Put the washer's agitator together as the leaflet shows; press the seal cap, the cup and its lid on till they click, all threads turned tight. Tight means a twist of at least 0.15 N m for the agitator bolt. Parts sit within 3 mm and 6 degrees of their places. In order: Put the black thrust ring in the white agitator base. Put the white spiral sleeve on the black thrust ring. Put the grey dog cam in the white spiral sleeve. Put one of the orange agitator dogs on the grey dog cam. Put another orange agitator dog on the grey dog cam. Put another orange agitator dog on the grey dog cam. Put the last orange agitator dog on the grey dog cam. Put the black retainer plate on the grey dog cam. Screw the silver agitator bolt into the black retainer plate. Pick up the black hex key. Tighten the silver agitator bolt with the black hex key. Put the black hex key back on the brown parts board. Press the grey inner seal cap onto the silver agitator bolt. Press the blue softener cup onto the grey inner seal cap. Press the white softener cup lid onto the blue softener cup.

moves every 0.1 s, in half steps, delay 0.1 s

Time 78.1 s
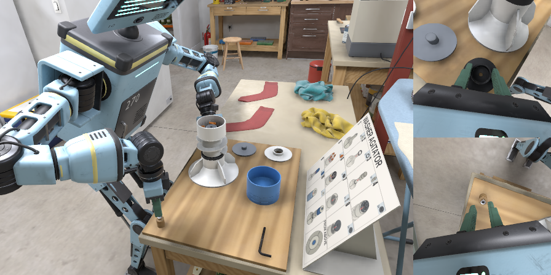C531 R458656404501600500478500598027e391586370 L499668508511571430401500484045e496615623

hold
L500472500500502500500
L499438498500504500500
L499410493500508500500
L499392486500510500500e534446491
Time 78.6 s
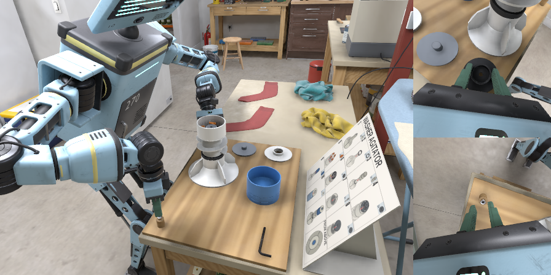C531 R458656404501600500478500598027e391586370 L499656508509570430401500487045e498610623

L498382478500512500500e540440480
L498382473500512500500e541442474
L497382468498514501500e540444467
L498384466498514501500e538444458
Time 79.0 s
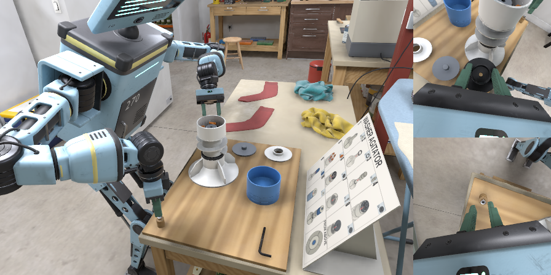C531 R458656404500600500478500598027e391586370 L499630502503570429400500496045e507597618

L499392457500514500500e540448444
L498408447500514500500e541454436
L498444447500510500500
L499478454498506501500
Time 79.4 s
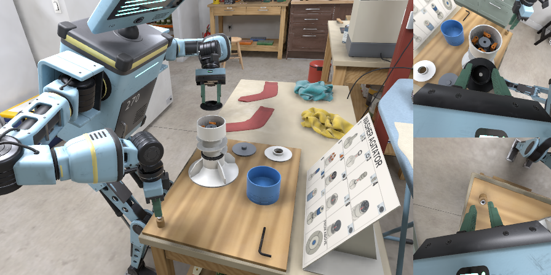C531 R458656404500600500478500598027e391586370 L498610491496571430400500507045e516587605

L500494472
L501498489
L500500497
hold
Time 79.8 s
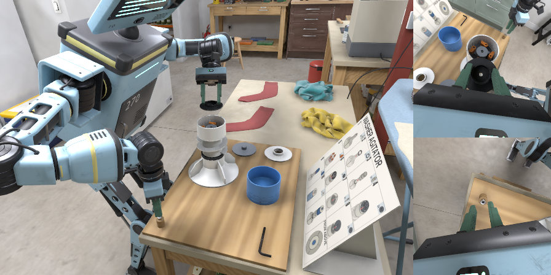C531 R458656404501600500478500598027e391586370 L498610488495570429400500507045e517588601

hold
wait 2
L499502470502500499500
L497506440
L496508423502500496500
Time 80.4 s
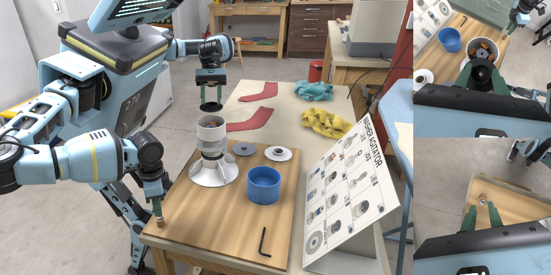C531 R458656404500600500478500598027e391586370 L498611482495571430400500507045e520588594

L498506424502500496500e515494418
L496504441
L497502461500500497500
L501504479
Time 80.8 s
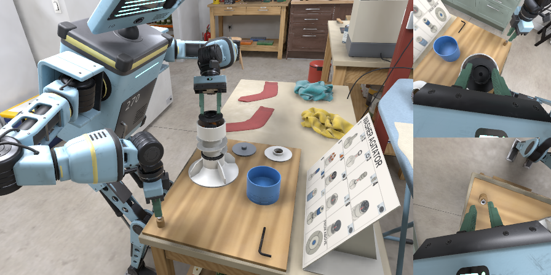C531 R458656404500600500478500598027e391586370 L497612469496572431400502507045e522587579

L501506489
L499510496
L499514498
L500520500
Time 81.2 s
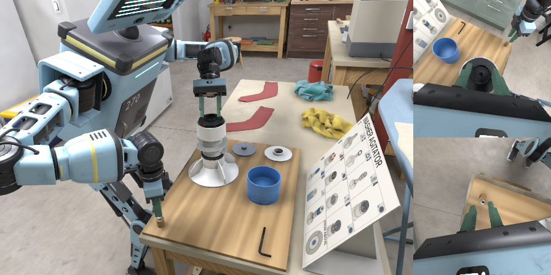C531 R458656404501600500478500598027e391586370 L497614467497572431400503507045e522589578

L500522500
L500516500
L500508500
hold
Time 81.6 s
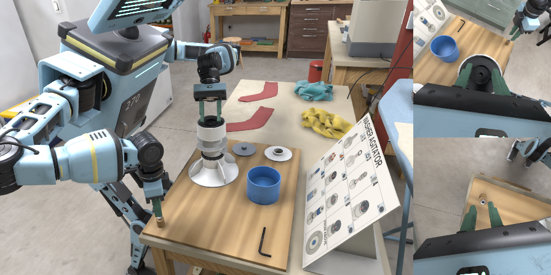C531 R458656404501600500478500598027e391586370 L497617467497572430400503507045e522591578

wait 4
L501502502
L501506502
L501508502
L501510502
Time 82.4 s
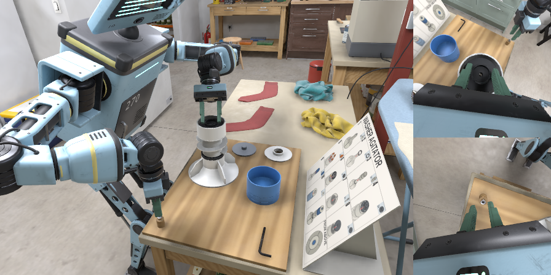C531 R458656404501600500478500598027e391586370 L497618467497572430400503507045e522592578

L500508500
hold
hold
R501518502 L500502500500500500510
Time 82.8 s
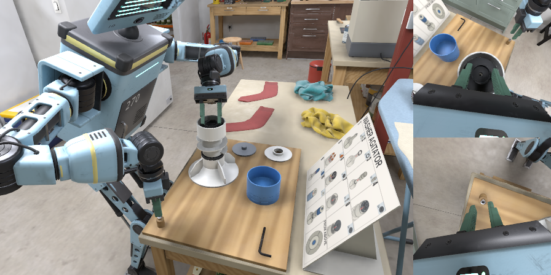C531 R458656404501600500478500598027e391586370 L497619467497572430400503507045e521592579

R501534504500502500500 L500498500500500500507
R500536503e513504500 L500484500
R498528501 L499468498
R500514500500500500500 L500466500
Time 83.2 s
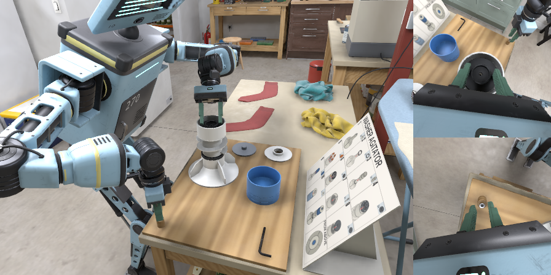C531 R459663405500600500479500598027e393587370 L497617467497572430400503507052e522590578

L500470500
L502482499
hold
hold
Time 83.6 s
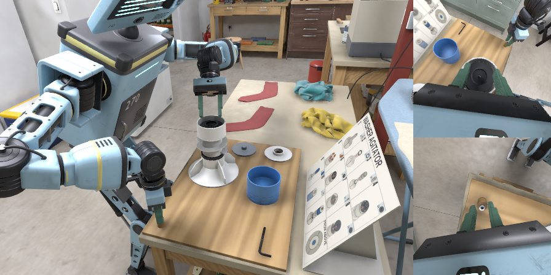C531 R459664405500600500479500598027e393587370 L497612467497572430400503507052e522588578

hold
R500500500500500500473
hold
hold
hold
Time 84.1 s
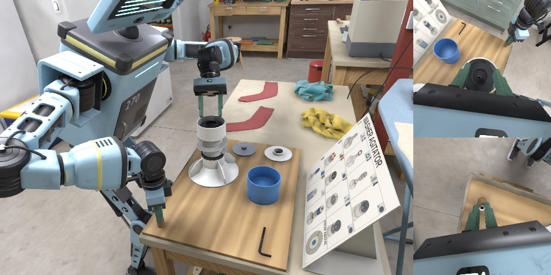C531 R459664405500600500479500598013e393587370 L497612467497572430400503507052e522588578

hold
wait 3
R500486500 L520498528500490500500
R500470500 L542494558503478500500e495486561
R500464500 L560490586503468500500e489482584
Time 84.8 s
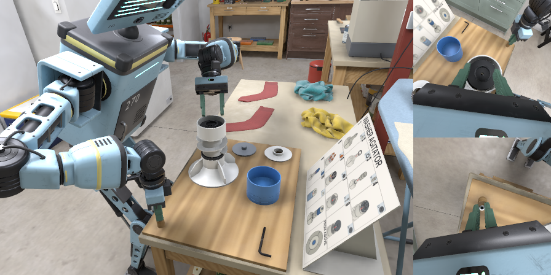C531 R459661405500600500479500598012e392586370 L502612473502572431400503499052e521587584

R498464501 L571492600501462502500e479488597
R501454504 L575496604500460500500e471494607
R508442509498496501500 L576502606500458500500e463498600
R521424529498492501500 L576512606500458500500e456504598
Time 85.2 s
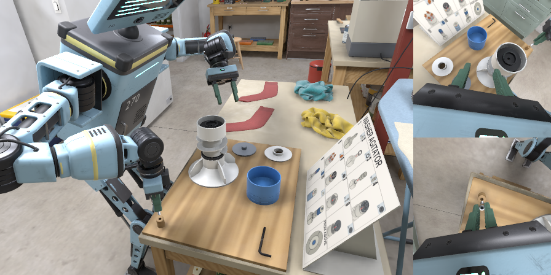C531 R459650406500600500478500597012e392584370 L518611496523572435405502469052e515585607

R536410553500488500500 L576520606499458498500e449506593
R544406567501484502500 L576530606496458498500e444510587
R547408570501482502500 L575536604495460497500e441512579
R548410572498484501500 L571542602495460497500e440510569
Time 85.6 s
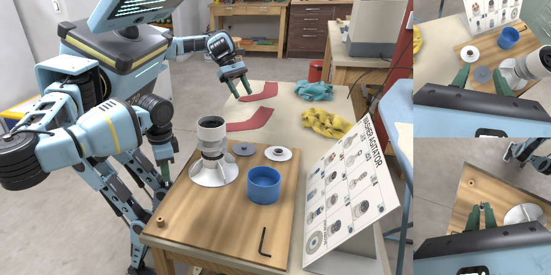C531 R468630419500600500467500594012e409582370 L535617519543570443419502441052e503587627

R551412575500484500500 L566540596495462497500e444506558
R555418579500482500500 L555536579495468497500e456504541
R558426584500482500500 L540528558496476498500
R562436589500484500500e612456555 L521514529497488500500
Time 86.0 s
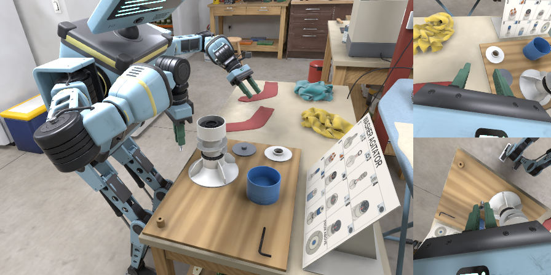C531 R480611437500600500455500589012e435574377 L547624537557567453436500423052e492588636

R563448593500484500500 L508504509
R565462599502482499500e600464575
R568478602502482499500e587454578
R567492601500482500500e578462583
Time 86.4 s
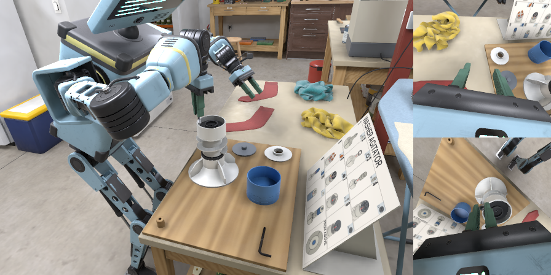C531 R494602459499600500443500582012e457564394 L548625538558567453437500422052e492589637

R562504591502484499500
R541522560502488499500
R517536524500492497500
R505528503500496497500
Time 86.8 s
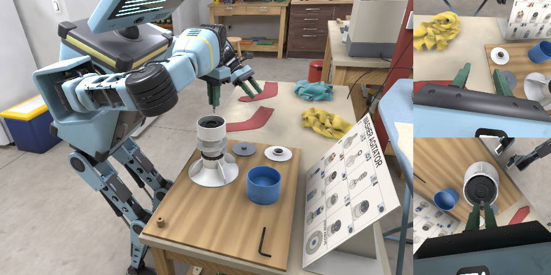C531 R503606473500600499436500576012e467564406 L548625538558567453437500422052e492588637

R500514500502498499500
hold
hold
R502500499
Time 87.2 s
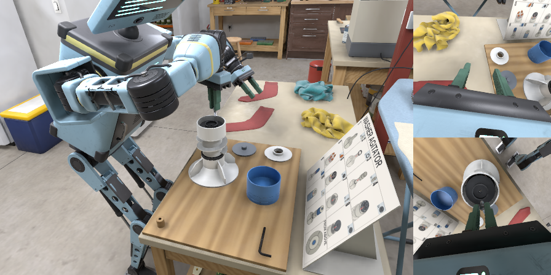C531 R503608473500600500435500576012e467566406 L548625538558567453437500422052e492588637

hold
R500500500
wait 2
R490506490
R478510482
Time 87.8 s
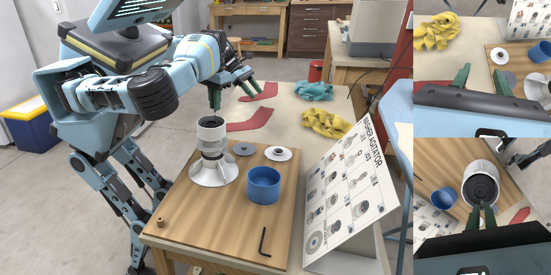C531 R503608473500600500435500576012e467566405 L548625538558567453437500422052e492588637

R480512482
R488512489
R495516497
R497518500
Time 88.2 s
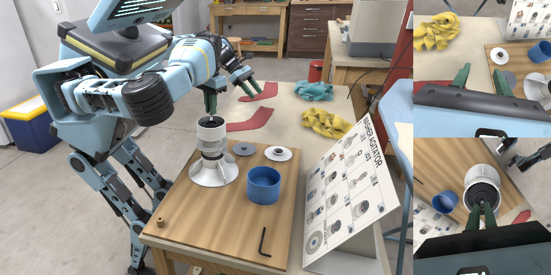C531 R499611470500600500435500576012e465568402 L548625538558567453437500422052e492588637

R500514500
R500508500
R500502500
hold
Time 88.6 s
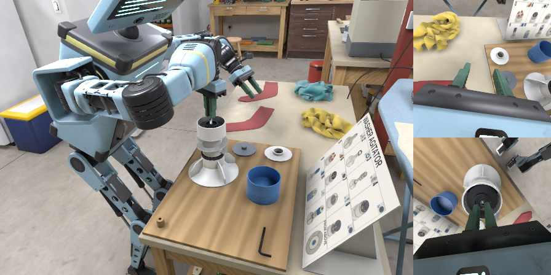C531 R499613470500600500435500576012e465569402 L548625538558567453437500422052e492588637

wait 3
R500502500
R503506500
R503510500
R500512500
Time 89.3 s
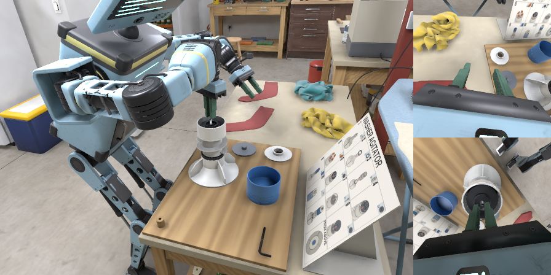C531 R500614470500600500435500576012e465570402 L548625538558567453437500422052e492588637

R498512501
R500510500
R500510500
R500512500
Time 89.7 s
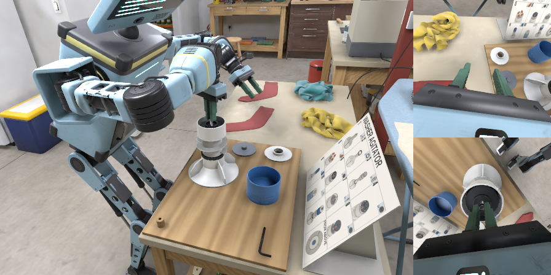C531 R500617470500600500435500576012e465571401 L548625538558567453437500422052e492588637

R500512500
R500510500
R500510500
R500510500
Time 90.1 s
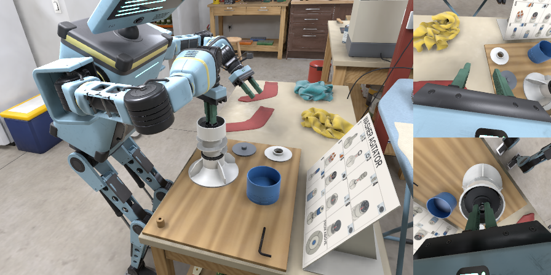C531 R499619470500600500435500576012e465573401 L548625538558567453437500422052e492588637

R500500500
hold
hold
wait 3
R500500500500508500500
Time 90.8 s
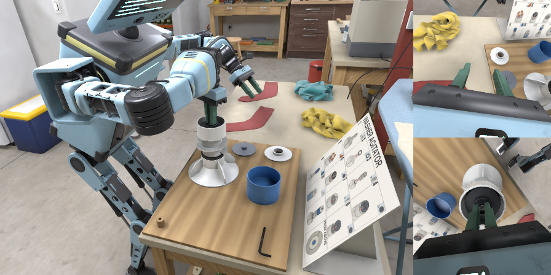C531 R499620470500600500435500576012e465573401 L548625538558567453437500422052e492588637

R500500500500548500500
R500500500500592500500
R500500500500610500500
R500500500500612500500e500486503
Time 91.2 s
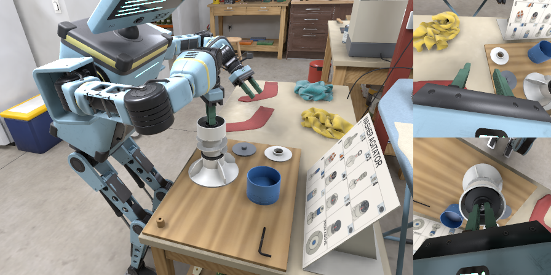C531 R499620470500600500487500599012e465572401 L548625538558567453437500422052e492588637

R501500502500614500500
R501500502499614498500
R501500502499614498500
R501500502500616497500e497486500
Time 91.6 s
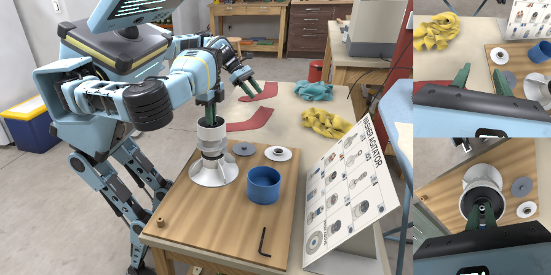C531 R499620470499600500568500574012e465570401 L548625538558567453437500422052e492588637

R501500502500616497500
R501500502500614497500
R501500502502614499500e496486498
R501500502502614499500
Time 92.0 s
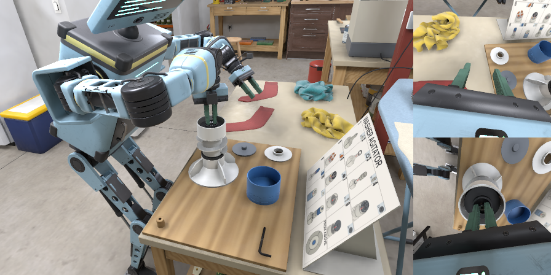C531 R499620470500600500600500495012e464567401 L548625538558567453437500422052e492588637

R501500502500614497500
R501500502499616498500e497482500
R503500500499616498500
R503500500499614498500
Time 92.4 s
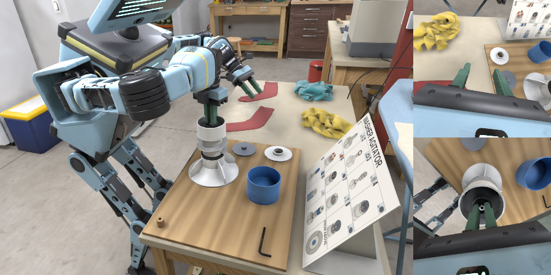C531 R499620470500600500559500419012e464563402 L548625538557567453437500422052e492589637

R503498500499614498500
R502498499499614498500e497482503
R502498499497614497500
R502498499497616497500
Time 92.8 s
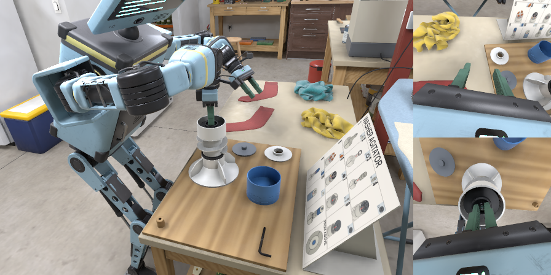C531 R500620470500600500477500403012e463560402 L548625538558567453437500422052e492588637

R500498500499616498500e498478507
R500498500500614500500
R500498500499614498500
R499498498499616498500e496476508
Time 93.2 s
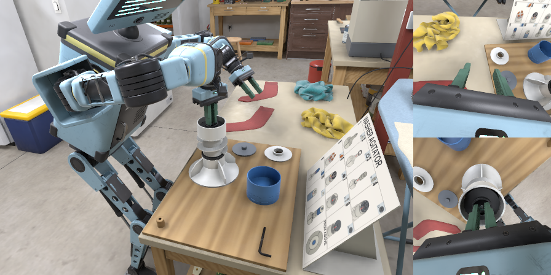C531 R500620470500600500410500456012e463556403 L548625538558567453437500422052e492588637

R499498498499614498500
R499498498500606500500
R499498498500566500500
R500498500500524500500
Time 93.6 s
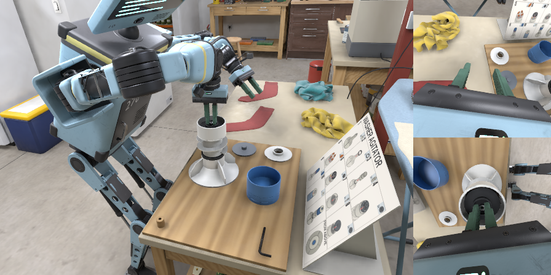C531 R500620470500600500404500528012e462552404 L548625538558567453437500422052e492589637

hold
hold
R500498500500500500510
R500498500500500500507
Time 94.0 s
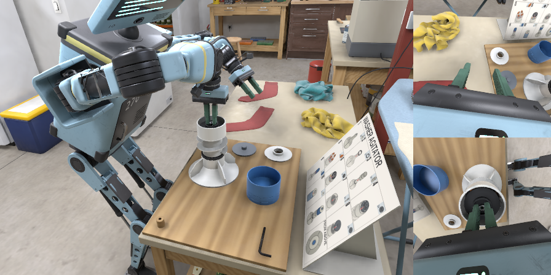C531 R500620470499600500404499528014e462552404 L548625538558567453437500422052e492588637

hold
hold
R500502500500492500500
R500500500500452500500
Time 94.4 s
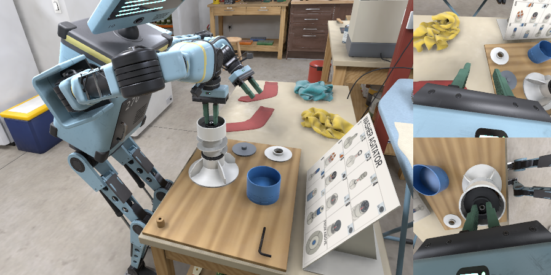C531 R500620470500600500402500521019e462553404 L548625538558567453437500422052e492588637

R500500500500408500500
R499500498500390500500e503514497
R498500501501388502500
R500500500501386502500
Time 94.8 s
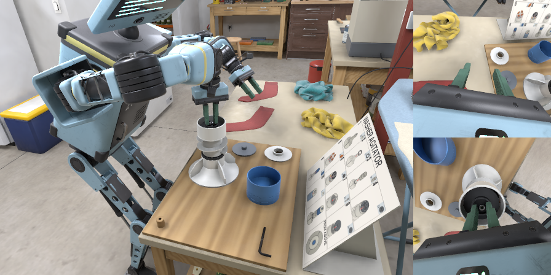C531 R499619470500600500418500442019e462556403 L548625538558567453437500422052e492588637

R500502500500386500500
R500500500500386500500e502514496
R500500500500386500500
R501500502500388500500
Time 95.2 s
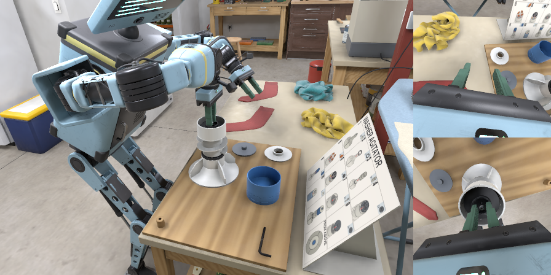C531 R500619470501600500481500402019e463560402 L548625538558567453437500422052e492588637

R500502500500388503500
R500500500501386502500e502510499
R500500500500386500500
R500500500500388500500
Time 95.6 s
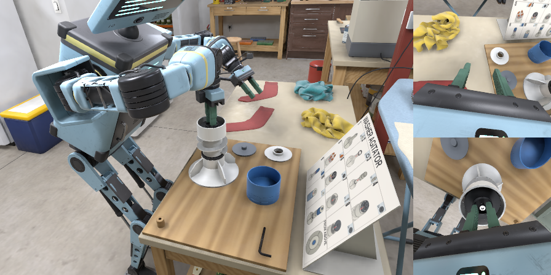C531 R500620470500600500562500422019e464563401 L548625538558567453437500422052e492588637

R500500500501388502500
R500500500501386502500
R500500500500386500500e500510497
R500500500500388500500
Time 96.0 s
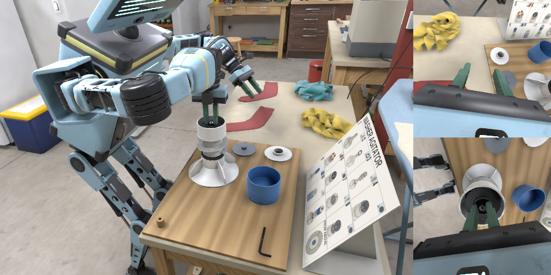C531 R500620470500600500600500497019e464567401 L548625538558567453437500422052e492588637

R500500500500388500500
R500500500500386503500
R500500500500386503500e503504503
R500500500500386500500
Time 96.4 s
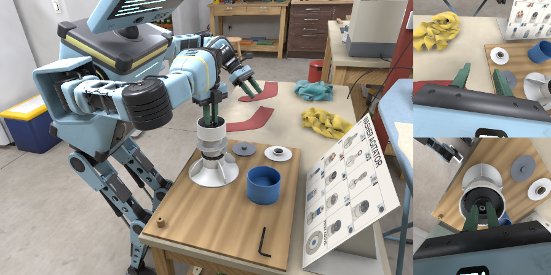C531 R500619470500600500558500581019e465569401 L548625538558567453437500422052e492588637

R500500500500386500500
R500502500500388500500
R500500500501388502500
R500498500500386503500
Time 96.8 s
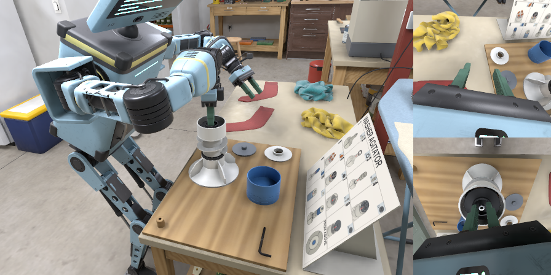C531 R499620470500600501487499599019e465572401 L548625538558567453437500422052e492588637

R500500500498386501500e503506500
R500500500500388500500
R500500500500396500500
R500500500500434500500
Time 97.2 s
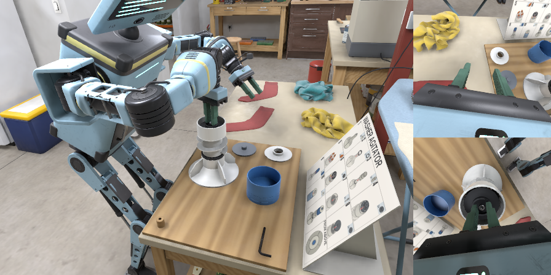C531 R499619470500600500414500551019e465574401 L548625538558567453437500422052e492589637

hold
hold
R500500500500500500500
hold
hold
